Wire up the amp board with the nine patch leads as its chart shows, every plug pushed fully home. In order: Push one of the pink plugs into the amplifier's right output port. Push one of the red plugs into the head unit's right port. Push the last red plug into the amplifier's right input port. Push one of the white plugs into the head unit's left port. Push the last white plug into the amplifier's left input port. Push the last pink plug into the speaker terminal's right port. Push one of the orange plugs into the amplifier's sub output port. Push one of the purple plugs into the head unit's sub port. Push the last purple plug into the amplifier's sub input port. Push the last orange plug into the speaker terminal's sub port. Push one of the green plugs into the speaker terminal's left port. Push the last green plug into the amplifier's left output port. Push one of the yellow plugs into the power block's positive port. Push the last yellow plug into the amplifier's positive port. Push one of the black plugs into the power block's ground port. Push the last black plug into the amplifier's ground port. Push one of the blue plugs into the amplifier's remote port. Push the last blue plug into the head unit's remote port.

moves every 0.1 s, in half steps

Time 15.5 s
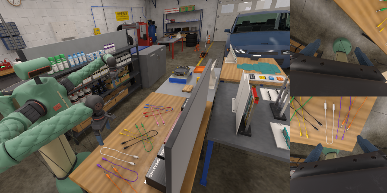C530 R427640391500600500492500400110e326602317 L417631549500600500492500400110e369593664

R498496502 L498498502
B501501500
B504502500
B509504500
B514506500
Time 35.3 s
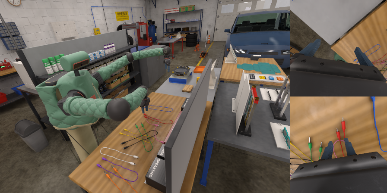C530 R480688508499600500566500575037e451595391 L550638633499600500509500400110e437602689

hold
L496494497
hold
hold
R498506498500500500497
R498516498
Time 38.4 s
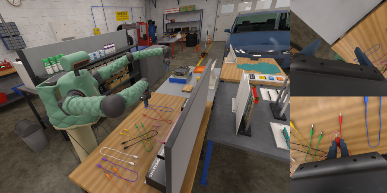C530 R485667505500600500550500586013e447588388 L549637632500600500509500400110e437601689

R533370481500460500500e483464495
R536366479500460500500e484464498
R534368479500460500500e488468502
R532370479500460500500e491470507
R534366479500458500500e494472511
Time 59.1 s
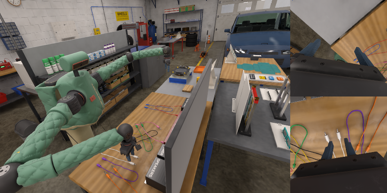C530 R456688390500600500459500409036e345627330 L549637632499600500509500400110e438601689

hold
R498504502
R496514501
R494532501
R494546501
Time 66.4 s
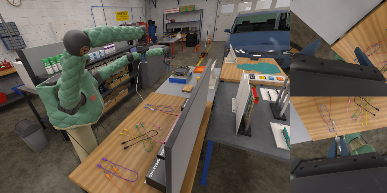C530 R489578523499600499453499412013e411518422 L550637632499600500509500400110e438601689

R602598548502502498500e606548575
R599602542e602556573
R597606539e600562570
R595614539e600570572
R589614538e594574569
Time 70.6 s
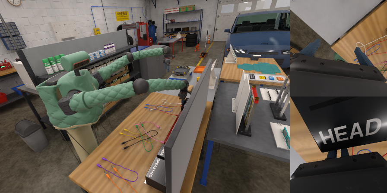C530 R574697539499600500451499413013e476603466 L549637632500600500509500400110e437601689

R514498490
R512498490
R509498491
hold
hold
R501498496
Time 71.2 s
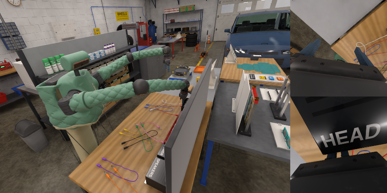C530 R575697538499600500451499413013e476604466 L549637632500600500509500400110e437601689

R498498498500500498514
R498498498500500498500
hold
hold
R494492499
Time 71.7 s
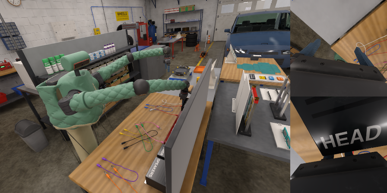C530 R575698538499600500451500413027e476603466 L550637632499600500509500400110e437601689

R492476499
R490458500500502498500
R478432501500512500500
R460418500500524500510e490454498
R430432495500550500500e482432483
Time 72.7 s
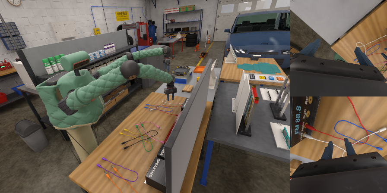C530 R540681537500600500401500488037e464567454 L549637632499600500509500400110e437601689

R380506491500596500500e464430523
R380508491500594500500e460430536
R378512489500596502500e458430550
R380516489500594502500e459440556
R388516491500588500500e473464530
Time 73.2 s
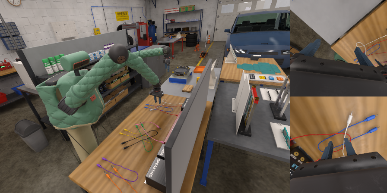C530 R508684535500600500426500567037e449543463 L549637632500600500509500400110e437601689

R400518491500580500500e495492495
R425514490502562502500e509510479
R449510492502542502500e513516484
R470504497500522500500e513520492
Re514518498
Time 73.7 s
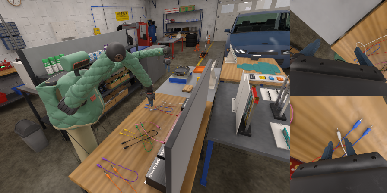C530 R494688534500600500460500591037e446539460 L550637632499600500509500400110e438601689

hold
hold
R498506498500498500497
R500516498e531540493
R500534500e545558485
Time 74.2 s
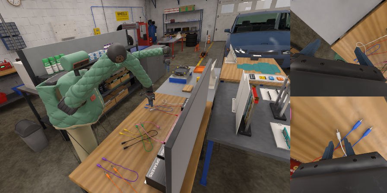C530 R494690534500600500459500591034e448541460 L549637632500600500509500400110e437601689

R500548500e551570484
R500556502500498500500e551576486
R498552502e549576485
R496540499e539562486
R496522497e528548488
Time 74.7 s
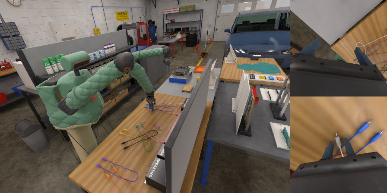C530 R494703535500600500458500591034e457555455 L550637632499600500509500400110e437601689

R498508500
R498500500
hold
R498500498500500500467
hold
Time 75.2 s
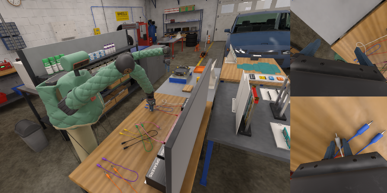C530 R494704535500600500458500591015e458557454 L549637632499600500509500400110e437601689

hold
hold
hold
hold
R498484498e513524482
R498464498e513530455
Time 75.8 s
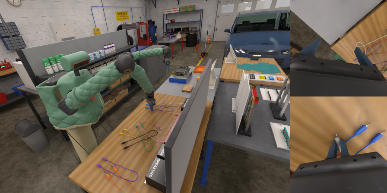C530 R494703535500600500458500591013e458558452 L549637632499600500509500400110e437601689

R501434494500496500500e507532426
R506412487500486500500e498520425
R522418463500458500500e495520418
R538442441500430500500e499536417
R548472426502414502500e506556412
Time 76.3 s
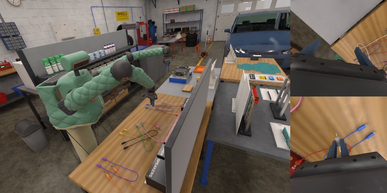C530 R499685528500600500434500575013e456561430 L549637632500600500509500400110e437601689

R552492425500412500500
R554502423500408500500
R550502427500410500500
R548500426500410500500e503560444
R550500425500408498500e500554449
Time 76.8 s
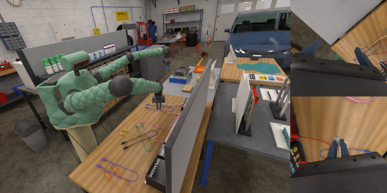C530 R513685508499600500400499502013e455575409 L550637632499600500509500400110e437601689

R550500425500410498500e501556456
R550502423500410500500e501556458
R552504423500410500500e500556462
R554512423500410500500e503556470
R555528430500424500500e509560481
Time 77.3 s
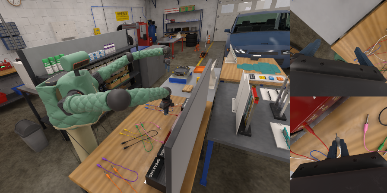C530 R527687488499600500430500429013e452586396 L549637632499600500509500400110e437601689

R549544443500444500500e517562495
R534544463500470498500e519550505
R521536481500488498500e518536513
R507518493
hold
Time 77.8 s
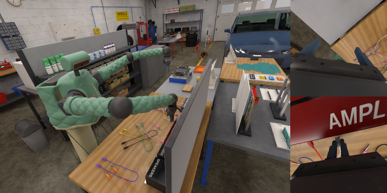C530 R536697480499600500451500413013e453595394 L549637632499600500509500400110e437601689

hold
hold
hold
hold
R500498500
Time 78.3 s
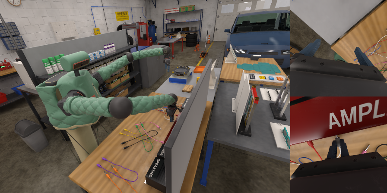C530 R536697480500600500451500413013e453595394 L549637632499600500509500400110e437601689

hold
R498496500
R496496499
hold
hold
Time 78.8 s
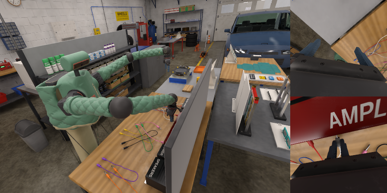C530 R536697480500600500451500413013e453595394 L549637632499600500509500400110e437601689

R501498496
R503496494
R505496493
R507496493
R507498493
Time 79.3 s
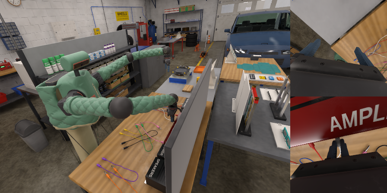C530 R537697479500600500451500413013e454595394 L549637632499600500509500400110e437601689

R507498493
R505498493
hold
R501498496
hold
hold
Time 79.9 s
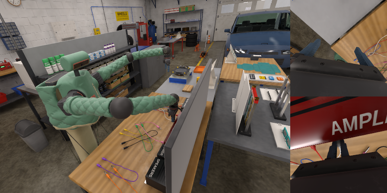C530 R538697479499600500451500413013e454596394 L549637632499600500509500400110e437601689

R501498496
R505500495
R507500493
R507500491
R507500491
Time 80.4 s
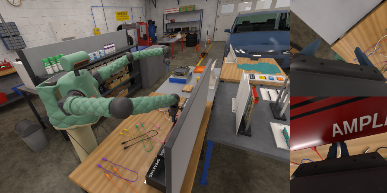C530 R539697478499600501451500413013e454596395 L549637632500600500509500400110e437601689

R510500489
R514500488
R516500486
hold
hold
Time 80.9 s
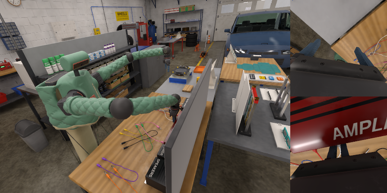C530 R541697477498600501451500413013e454597395 L549637632499600500509500400110e437601689

R507498491
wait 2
R503498494
R498498498499500496513
R498498500
hold
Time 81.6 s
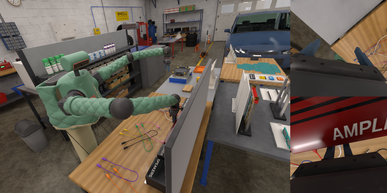C530 R541697477500600500451500413026e454597395 L550637632499600500509500400110e437601689

hold
R494492499
R494478499
R492460499500502500500
R474436498500508500500e492474499
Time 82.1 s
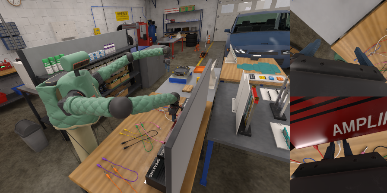C530 R539692478500600500450500414026e453595394 L549637632500600500509500400110e437601689

R452424495500516500510e480460487
R415448485500528500500e465464466
R387486474500540500500e457478453
R381512471500546502500e459490451
R393518473502542502500e464496458
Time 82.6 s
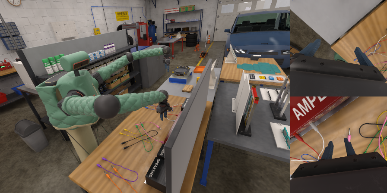C530 R515685473500600500426500433036e441584382 L549637632500600500509500400110e437601689

R416520479502532502500
R446512485500522500500
R473504494
hold
hold
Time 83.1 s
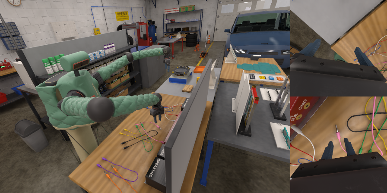C530 R505688471500600500418500443036e435583376 L549637633499600500509500400110e437601689

hold
hold
hold
R498506498
R498518500
R496534501
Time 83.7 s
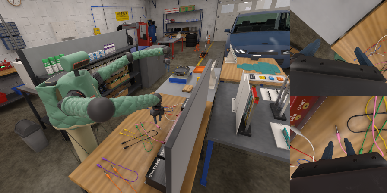C530 R505690471500600500418500443036e436584377 L549637632500600500509500400110e437601689

R496546501e526526516
R496554501e529532519
R496552501500498500500e528534516
R496542499e521540507
R498524498e516538502
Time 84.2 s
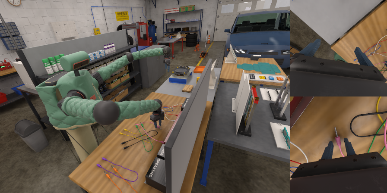C530 R505703472500600500418499443036e440591378 L549637632499600500509500400110e437601689

R498510498e512528502
hold
hold
R498496500500500500464
hold
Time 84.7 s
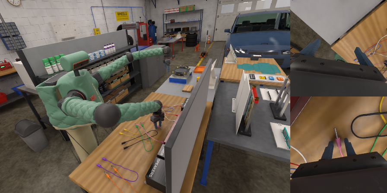C530 R505704472500600500418499443035e440593378 L549637632499600500509500400110e437601689

hold
R496498497
hold
hold
R498498498
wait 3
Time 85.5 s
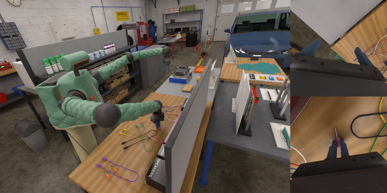C530 R505704472500600500418499443013e440593377 L549637632499600500509500400110e437601689

R498480498
R496456497
R494424489
R486406472500496500500e467466479
R472424433500490500500e445480453
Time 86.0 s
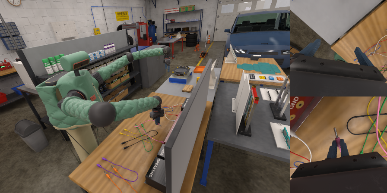C530 R504691469500600500419500442013e435587374 L549637632499600500509500400110e437601689

R459450399500486500500e424500429
R452482377500484502500e413518420
R452496369500482500500e407528421
R449504371500482500500e404536424
R448502377500482502500e405536433
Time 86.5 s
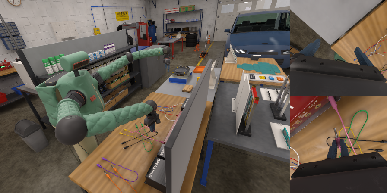C530 R492685439500600501428501430013e408591352 L549637632500600500509500400110e437601689

R449502375498482502500e401542436
R450500377498482500500e399544444
R449502375500482500500e395556447
R451502375500482500500e396584451
R453504375498484502500e397586458
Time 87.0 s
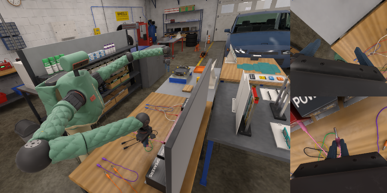C530 R479686407500600501441501419013e376607335 L549637632500600500509500400110e437601689

R455510374498484502500e407566471
R469526386498484500500e430544483
R484542406500488500500e459526492
R503546442
R512536476498498500500
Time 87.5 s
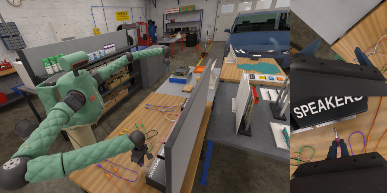C530 R473694380500600501450501413013e358619331 L549637632500600500509500400110e437601689

R509520495
hold
hold
hold
hold
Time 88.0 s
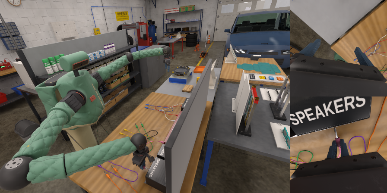C530 R474697379500600500451500413013e359619331 L549637632500600500509500400110e437601689

R500498502
R501498504
hold
R499496504
hold
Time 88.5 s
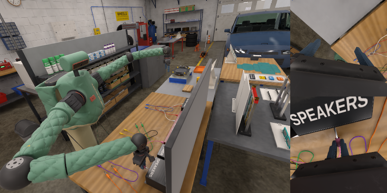C530 R474698380500600500451500413013e359619331 L549637632499600500509500400110e437601689

hold
hold
R500496500
R503496496
R505496495
R507496495
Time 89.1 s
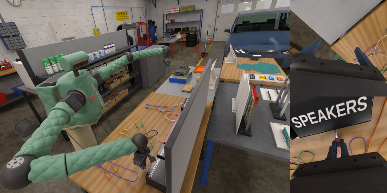C530 R475697379500600500451500413013e360619331 L549637632499600500509500400110e437601689

R507496497
R507496497
R509496495
R509496495
R509496495
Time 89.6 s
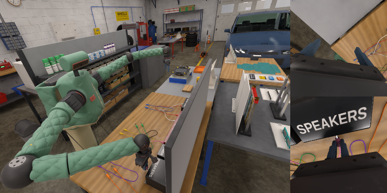C530 R478697377500600500451500413013e362618331 L549637632499600500509500400110e437601689

R507496495
R509496495
R511496494
R511498494
R509498493
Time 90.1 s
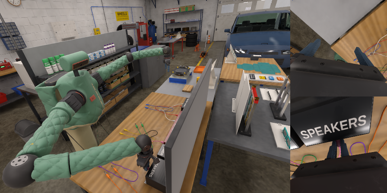C530 R480697376499600500451500413013e364617332 L549637632499600500509500400110e438601689

R511498494
R513498492
R516498490
R514498490
R511498494
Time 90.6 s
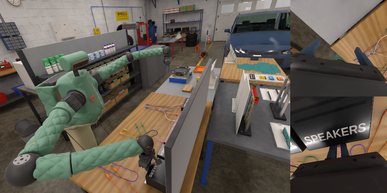C530 R483697375499600500451500413013e366617332 L549637632499600500509500400110e438601689

hold
hold
hold
R502498498
R500498500498500498513
hold
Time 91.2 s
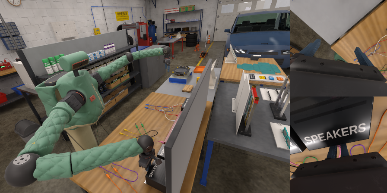C530 R483697375499600500451500413013e366617332 L549637632499600500509500400110e438601689

R500496502
hold
R496492501
R494478501
R491458503500502500500
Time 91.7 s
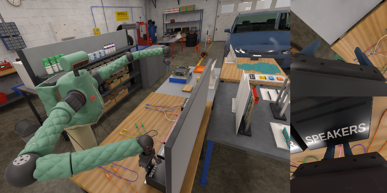C530 R483696375500600500451500413026e365617332 L549637632500600500509500400110e437601689

R481430505500516500500
R469414505500534500510
R453430503500562500500
R443466499500582500500
R440486497500594500500
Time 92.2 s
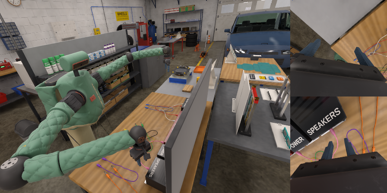C530 R474681375500600500420500440036e355619330 L549637632500600500509500400110e437601689

R440496497500598500500
R438500496500598500500
R440498497500598500500
R440498497502596500500
R440500497500596500500
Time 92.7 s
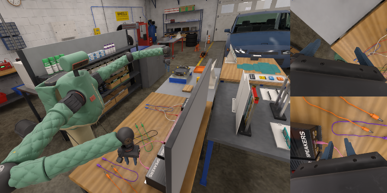C530 R458681374500600500403500524036e339627330 L549637632499600500509500400110e437601689

R440502497500596500500
R442502497500596500500e457528503 Le514502490
R440504497500596502500e459534506
R440506497500600500500
R438508498500598500500
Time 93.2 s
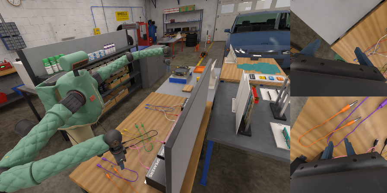C530 R443682373500600500457500590036e323636331 L549637632499600500509500400110e438601689

R440510497500596500500
R440510497500596500500e451530513
R440510497500596500500e451534515
R444512497500592500500e455530515
R448514498500584502500e460520512
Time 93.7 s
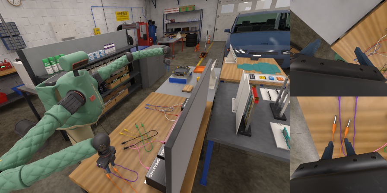C530 R428686372500600500541500591036e307645336 L549637632499600500509500400110e438601689

R462508498500562502500e472512508
R474504500500542500500e485508506
R488500500500520500500
R494500501
R498496502500500500500
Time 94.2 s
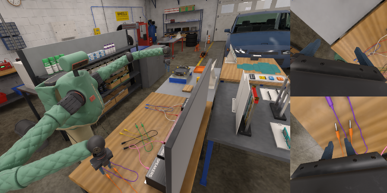C530 R422688372500600500569500572036e301648338 L549637632499600500509500400110e438601688

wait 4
R496496501
hold
hold
hold
R498506502
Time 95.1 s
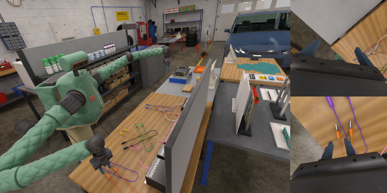C530 R421687372500600500569500572036e300649338 L549637632499600500509500400110e438601688

R498516502
R498532502500502500500
R496546501e506498499
R496554501e506500499
R496552501e507494497
